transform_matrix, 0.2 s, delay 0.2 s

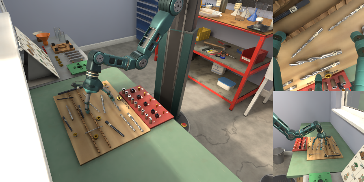R 539 -177 38, -15 -2 -99, -99 -7 15, 148, tips 0 -85 152, 73 42 153, -73 42 153. Base. Camera 1065 385 657, -69 -41 -60, -52 85 1
matrix: 0.073 -0.986 -0.150 0.539 -0.997 -0.071 -0.018 -0.177 0.007 0.150 -0.989 0.038; gripper: 0.148; thumb: 0.000 -0.085 0.152; index: 0.073 0.042 0.153; middle: -0.073 0.042 0.153
base: 0.000 0.000 0.000

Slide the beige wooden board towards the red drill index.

matrix: 0.082 -0.984 -0.160 0.528 -0.997 -0.081 -0.014 -0.172 0.001 0.160 -0.987 0.037; gripper: 0.138; thumb: 0.000 -0.078 0.154
